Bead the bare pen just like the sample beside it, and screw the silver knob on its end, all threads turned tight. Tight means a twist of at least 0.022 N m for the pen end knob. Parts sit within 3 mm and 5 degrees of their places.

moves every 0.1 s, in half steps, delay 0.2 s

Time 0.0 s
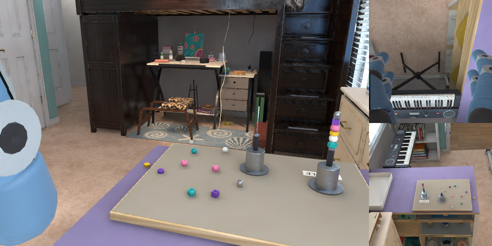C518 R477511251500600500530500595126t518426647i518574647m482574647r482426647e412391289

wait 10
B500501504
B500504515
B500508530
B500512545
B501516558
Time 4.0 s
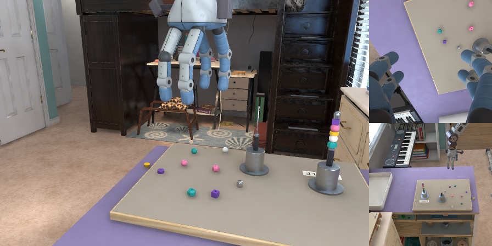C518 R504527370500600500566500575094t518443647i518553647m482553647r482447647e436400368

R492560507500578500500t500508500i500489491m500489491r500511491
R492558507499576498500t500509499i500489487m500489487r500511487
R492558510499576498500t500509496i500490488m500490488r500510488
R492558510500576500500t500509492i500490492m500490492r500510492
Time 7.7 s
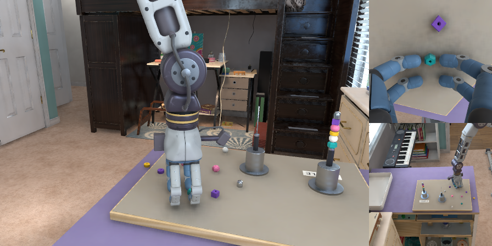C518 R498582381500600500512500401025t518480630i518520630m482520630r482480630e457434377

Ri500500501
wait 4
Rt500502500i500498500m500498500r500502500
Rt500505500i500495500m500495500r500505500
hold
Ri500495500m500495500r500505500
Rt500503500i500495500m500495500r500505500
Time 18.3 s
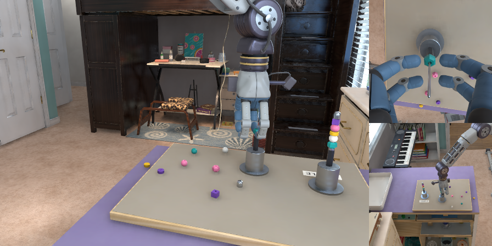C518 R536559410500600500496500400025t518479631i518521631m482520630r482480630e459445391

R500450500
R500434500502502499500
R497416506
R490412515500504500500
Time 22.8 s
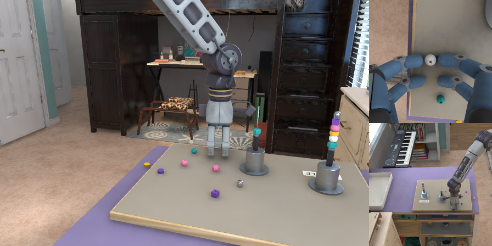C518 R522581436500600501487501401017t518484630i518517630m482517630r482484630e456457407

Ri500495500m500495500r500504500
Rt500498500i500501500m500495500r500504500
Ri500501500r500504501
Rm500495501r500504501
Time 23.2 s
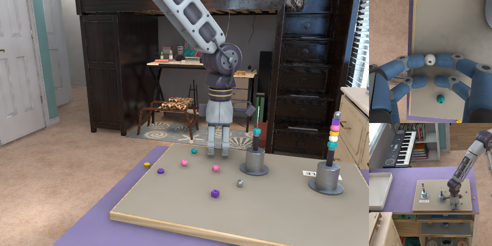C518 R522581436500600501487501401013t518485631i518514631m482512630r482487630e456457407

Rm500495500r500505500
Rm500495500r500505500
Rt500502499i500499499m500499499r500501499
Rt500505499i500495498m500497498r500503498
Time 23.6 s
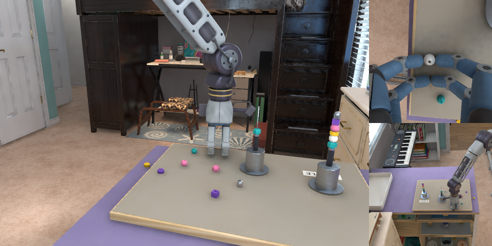C518 R522581436500600501487501401016t518483631i518515631m482507631r482492631e456457407

Rt500507498i500492497m500494496r500506496
Rt500506497i500491496m500492495r500508495
hold
R500492500t500506497i500491496m500492496r500508496
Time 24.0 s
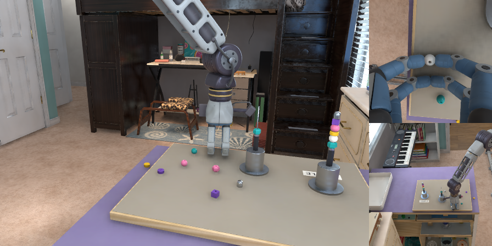C518 R522581436500600501487501401011t518486630i518513630m482506630r482493630e456457407

R500480500
R501458497
R503440494500502500500
R508418486500504500500
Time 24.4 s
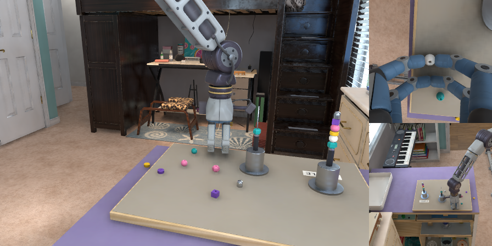C518 R522577436500600501487501401010t518486630i518513630m482505630r482494630e455454407

R514406476500504500500
R518400464500504500500
R520402456498504501500
R525408448498504501500
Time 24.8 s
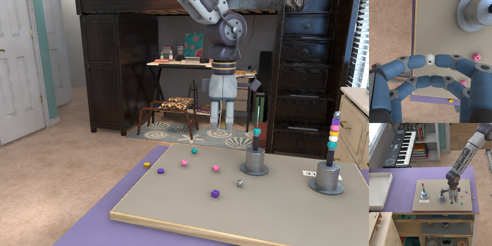C518 R524560431501600501485501401010t518486630i518513630m482505630r482494630e453440403

R530414441500504500500
R533430437500504500500
R533444437500504500500
R526470445499504503500
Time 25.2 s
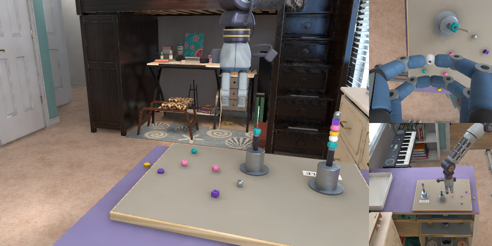C518 R529544421501600501482501402010t518486630i518513630m482505630r482494630e452432397

R520490458500504500500
R512504477500504500500
R506502490
hold
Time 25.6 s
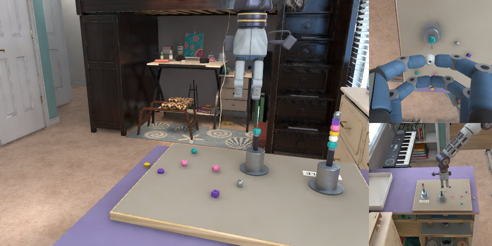C518 R534539411500600501479501402010t518487630i518513630m482505630r482494630e453430391

hold
R501500502
R505504501
R509506499
R506510499
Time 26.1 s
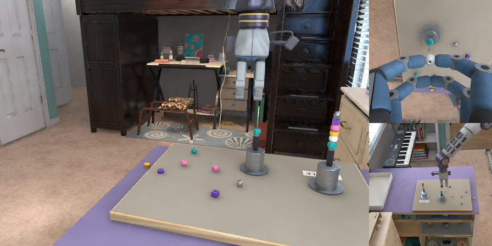C518 R534539411500600501479501402010t518487630i518513630m482505630r482494630e454431390

R502510499
R500512500
R500512500
R500514500
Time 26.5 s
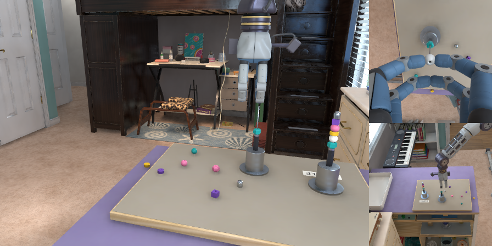C518 R535540411500600501479501402010t518487630i518513630m482505630r482494630e455433390

R500512500
R503512501
R502512499
R500514500
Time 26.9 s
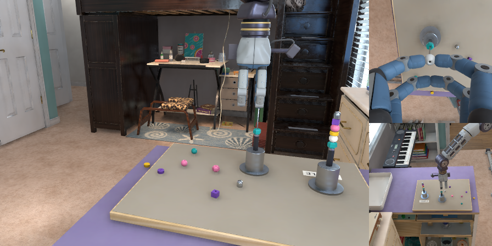C518 R535543411500600501479501402010t518487630i518513630m482505630r482494630e455434390

R497512499
R500512500
R500512500
R500514500
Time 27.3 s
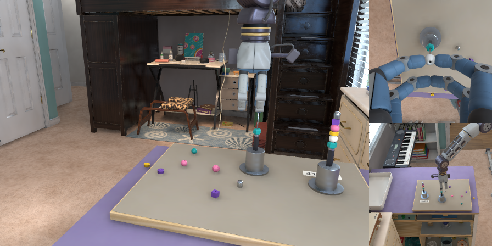C518 R535545411501600501479501402010t518487630i518513630m482505630r482494630e456436390

R500512500
R500512500
R500512500
R500512500
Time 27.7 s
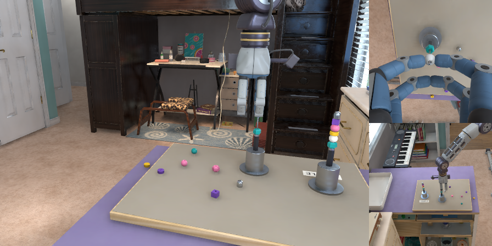C518 R536548410500600501479501402010t518487630i518513630m482505630r482494630e456438390

R500512500
R500512500
R500514500
R500512500
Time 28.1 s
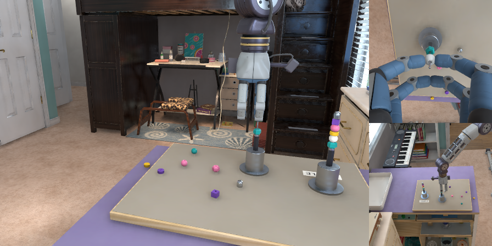C518 R536550410501600501479501402010t518487630i518513630m482505630r482494630e457439391

R500512500
R500512500
R500512500
R500512500
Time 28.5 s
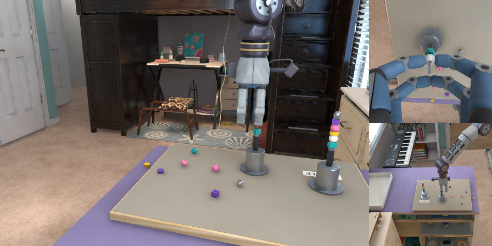C518 R536553410500600501479501402010t518487630i518513630m482505630r482494630e457441391

R500512500
R500514500
hold
hold
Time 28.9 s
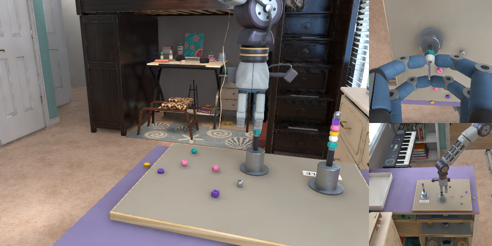C518 R535555410500600501479501402010t518487630i518513630m482505630r482494630e458442391

R500502500
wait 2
Rt500503499i500495498m500495498r500505498
Rt500501500i500499500m500499500r500501500
Rt500499500i500501500m500501500r500499500
hold
Rt500499499m500501499r500499499
Rt500499500i500501500
Rt500495500i500504500m500504500r500496500
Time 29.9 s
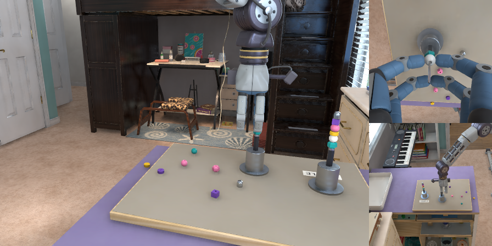C518 R536556410501600501479501402014t518485630i518515630m482507630r482492630e458443391

Rt500491502i500509500m500511500r500489500
Rt500492501m500513501r500488501
Rt500497500i500504500
Rt500502499
Rt500503500i500498500
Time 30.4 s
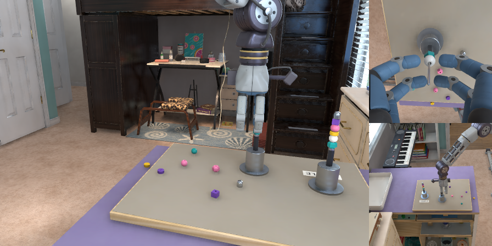C518 R535556410500600501479501402028t518477631i518521630m482515630r482484630e458443391

hold
hold
R500486500
R500470500498500501500
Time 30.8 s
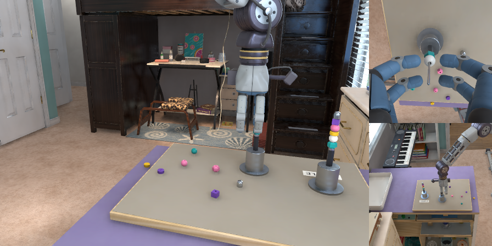C518 R536556410500600501479501402025t518479631i518521630m482520631r482480631e458443391

R500446500
R494438501500502500500
R467450508
R435482515500504500500
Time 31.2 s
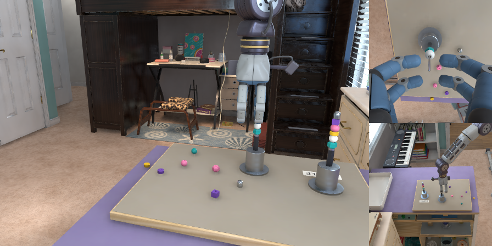C518 R536549410500600500479500402025t518479631i518521630m482520631r482480631e457440391

R412516519
R404536519
R404550519499502503500
R405554521501504502500
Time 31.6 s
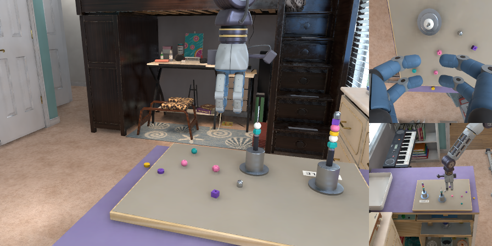C518 R520548414501600500477500403025t518479631i518521630m482520631r482480631e450425393

R407556520500504500500
R407556520
R409558519500502500500
R409560519
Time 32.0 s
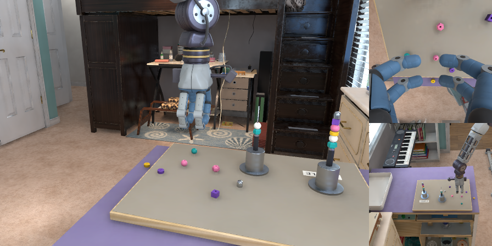C518 R501559418501600500474500403025t518479631i518521630m482520631r482480631e447422398

R411562518501504502500
R413562518
R421558516500504500500
R430552515
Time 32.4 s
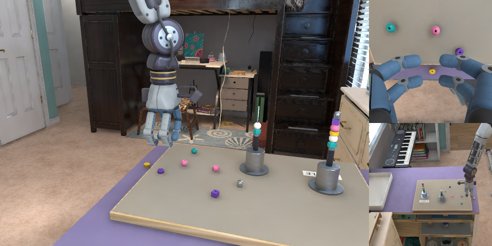C518 R483572422500600500472500404025t518479631i518521630m482520631r482480631e445424405

R450540510500502500500
R467530508
R484514505500502500500
hold
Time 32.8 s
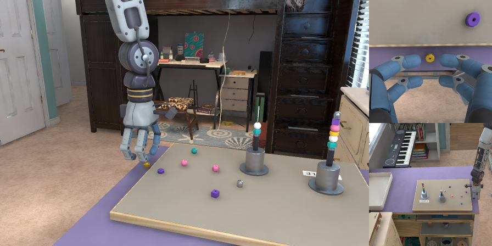C518 R472580424501600500471500404025t518479631i518521630m482520631r482480631e445428410

hold
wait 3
R502500499
hold
hold
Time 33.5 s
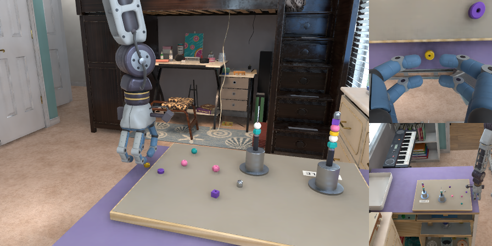C518 R471581424501600500470500405025t518479631i518521630m482520631r482480631e445429411

hold
R498506501
R498510504
R498516504
R498516501
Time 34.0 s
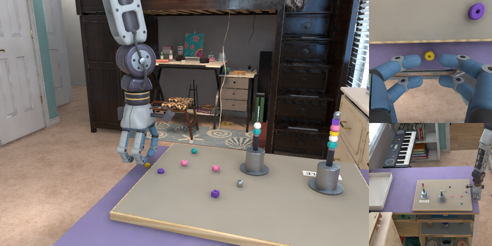C518 R471582424500600500470500405025t518479631i518521630m482520631r482480631e445429411

R500514500
R500508500
R500506500
R500502500
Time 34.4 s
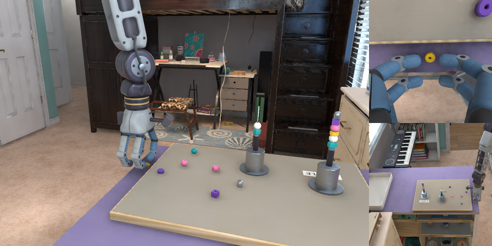C518 R471584425501600500470500405025t518479631i518521630m482520631r482480631e446432412

hold
hold
Rt500504500i500497501m500496500r500504500
Rt500505500i500495501m500495500r500505500
Ri500495500m500495500r500505500
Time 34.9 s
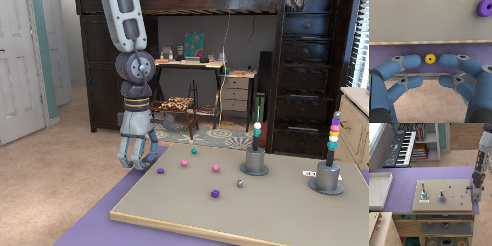C518 R471585425501600500470500405025t518480631i518520630m482520631r482480631e446432412

Rt500503500i500495500m500495500r500505500
Rt500503500i500494500m500495500r500505500
Rt500503500i500495500m500495500r500505500
Rt500503500i500495500m500494500r500506500
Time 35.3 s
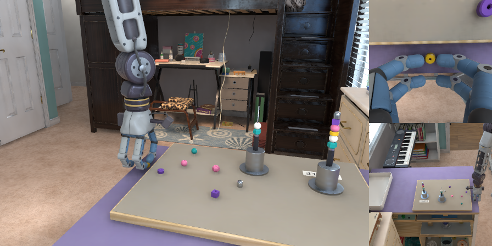C518 R471585425501600500470500405015t518484631i518516631m482515631r482485631e446432412

Rt500499500i500499500m500494500r500506500
Ri500500499m500494499r500506499
Rt500501499i500498499m500499499r500501499
Rt500503499i500495498m500497498r500503498
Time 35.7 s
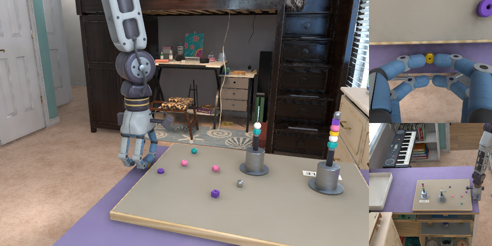C518 R471585425501600500470500405010t518486631i518512631m482508631r482492631e446432412

Rt500505498i500493497m500496497r500504497
R500496500
R500486500t500506497i500492496m500495497r500505497
R504466500501496502500i500491495m500494497r500506497
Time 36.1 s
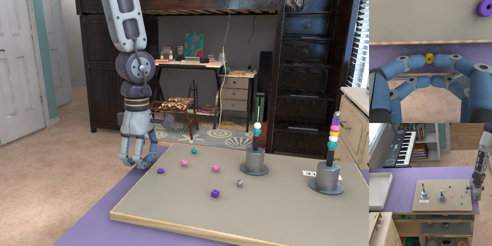C518 R471585425501600500470500405010t518486631i518512631m482507630r482493630e446432412

R511446496501490502500t500507497i500490495
R527430491500486500500t500507496i500489494m500493496r500507496
R544422488500484500500
R559420486500484500500
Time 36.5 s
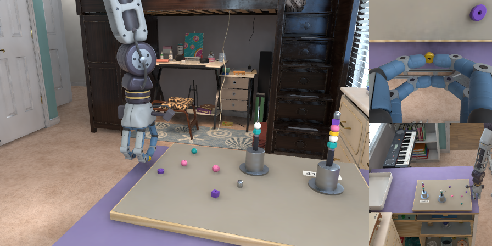C518 R472577424500600501474500403009t518486632i518512631m482506630r482494629e443424409

R568424481500484500500
R577428481498484501500
R582434478498484501500
R586440480500484500500
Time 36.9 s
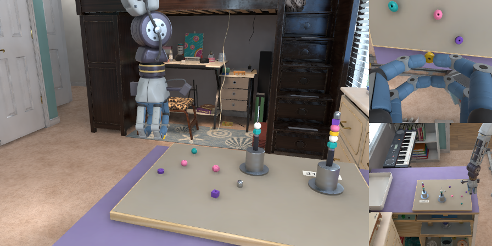C518 R482563421500600501484501401009t518486632i518512631m482506629r482494629e442417403

R586444477500484500500
R589450478500484500500
R591454477500484500500
R594458478500484500500
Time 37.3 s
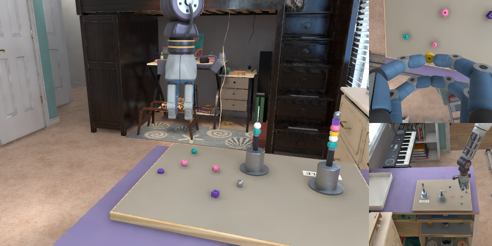C518 R502549416500600500497500400009t518486632i518512631m482506629r482494629e444415395

R595460477500482500500
R593468476499482498500
R585476478499484498500
R569486483500484500500
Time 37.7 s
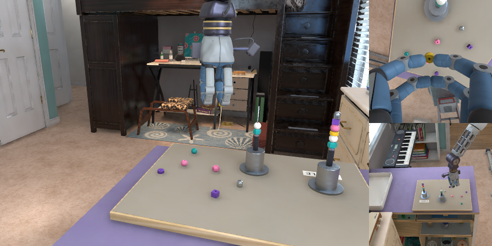C518 R518541412499600500507500400009t518486632i518512631m482506629r482494629e448420392

R552494486502484499500
R533498492502488499500
hold
R502500499499498498500
